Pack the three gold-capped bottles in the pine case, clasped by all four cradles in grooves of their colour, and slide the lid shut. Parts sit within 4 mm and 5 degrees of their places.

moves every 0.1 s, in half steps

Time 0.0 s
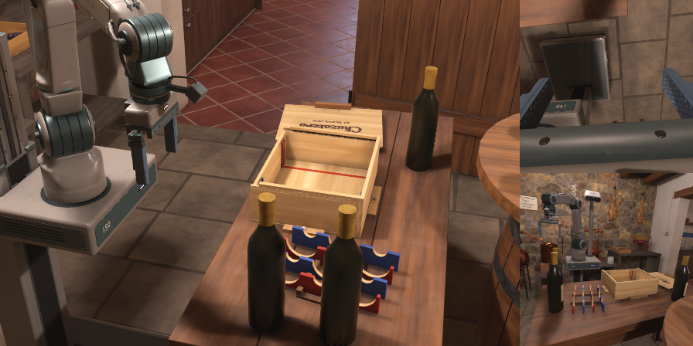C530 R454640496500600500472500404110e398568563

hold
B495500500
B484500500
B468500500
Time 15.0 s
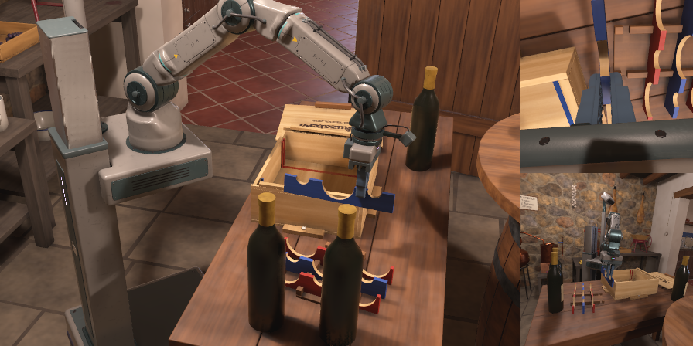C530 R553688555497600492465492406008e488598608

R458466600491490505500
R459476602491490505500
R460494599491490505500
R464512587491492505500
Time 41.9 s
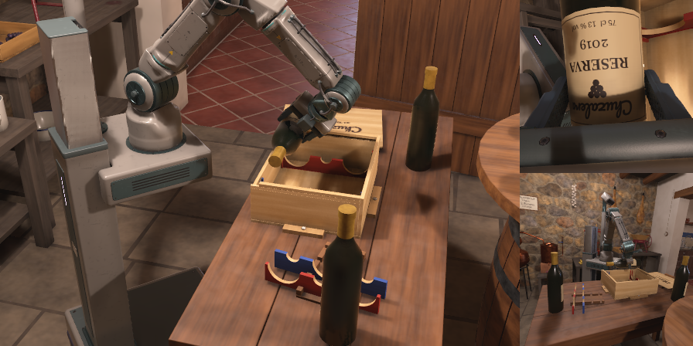C530 R518687628453567557572567480072e480590610

R503550499
R501554498
R500558500
R500558500
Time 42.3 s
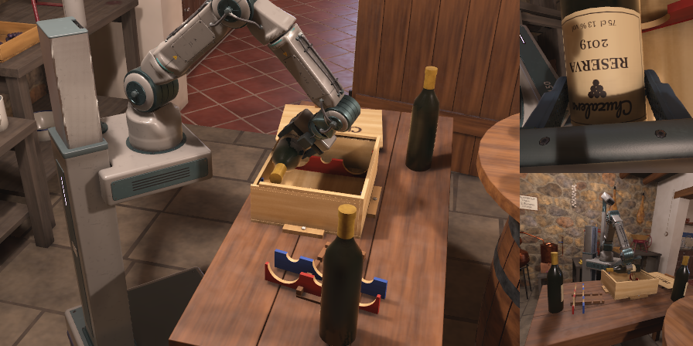C530 R518700628453567557571567481072e485596607

R500556500
R498548499
R496536498
R496526498
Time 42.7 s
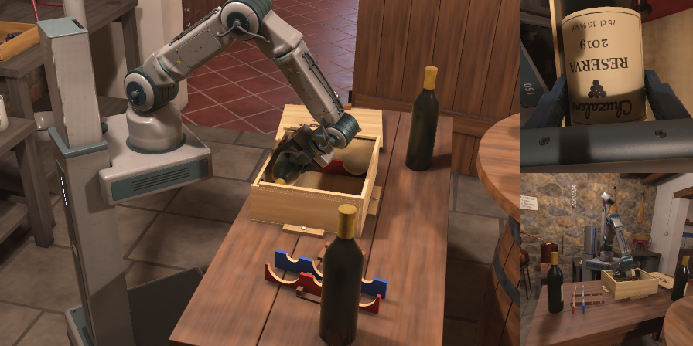C530 R518710628453567557572567481072e490603605

R496518498
R498516499
R498512499
R498510499
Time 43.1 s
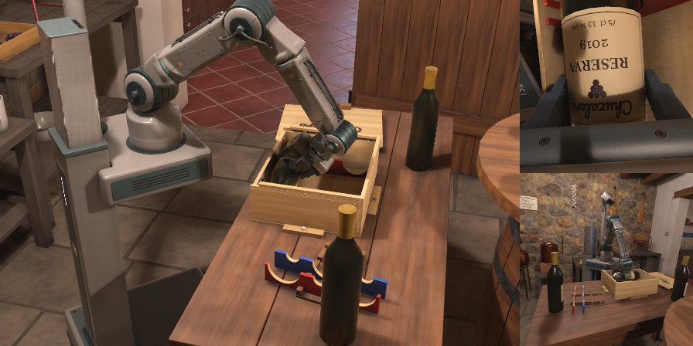C530 R517715628453567557572567481072e492605604

R500506500
R500506500
hold
hold
R501494498
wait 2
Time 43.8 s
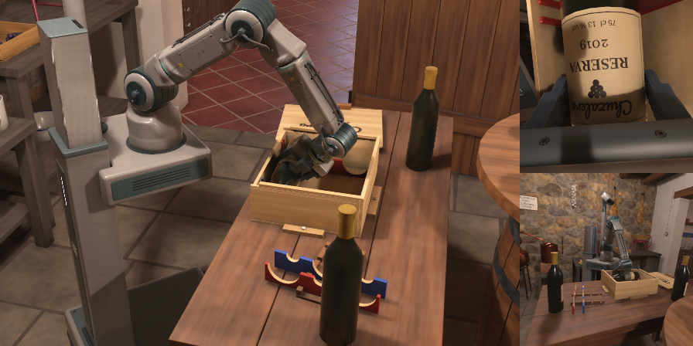C530 R518716628453567557572567481072e493606603

hold
R499500502500500500510
R499500502500500500507
hold
hold
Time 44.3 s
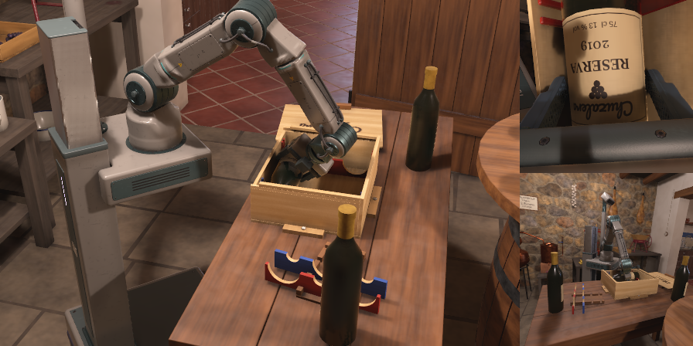C530 R517716628453567557572567481079e493606603

hold
hold
R508488488
R518474478
R523454471
